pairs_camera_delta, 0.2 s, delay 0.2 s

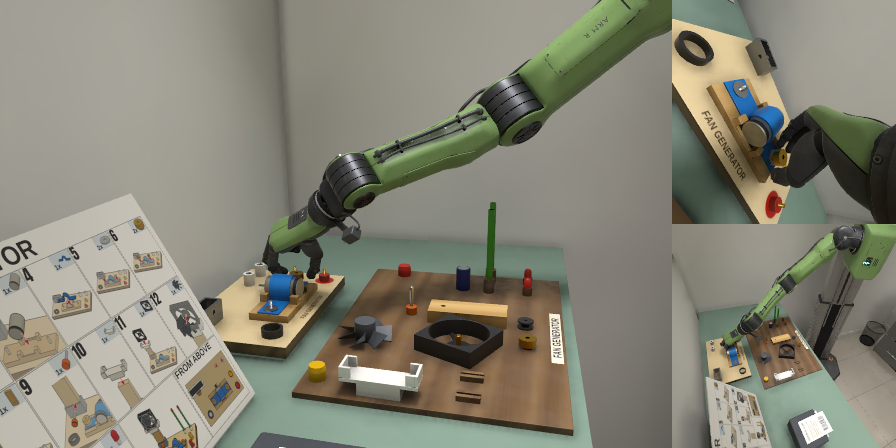R -69 85 1088, 5 71 70, -100 2 6, 32, tips 15 23 124, 24 70 126, 6 70 126, -10 40 66. Base. Camera 428, -3 -96 -27

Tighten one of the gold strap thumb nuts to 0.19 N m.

position x=+0 y=+1 z=+0 rotation rx=+1.5 ry=-4.8 rz=-1.4 grip=-14 thumb thumb_x=+0 thumb_y=+7 thumb_z=+0 index index_x=+0 index_y=-10 index_z=+0 middle middle_x=+0 middle_y=-8 middle_z=+0 ring ring_x=+0 ring_y=+0 ring_z=+0 | base forward=+0 left=+0 turn_left=+0.0
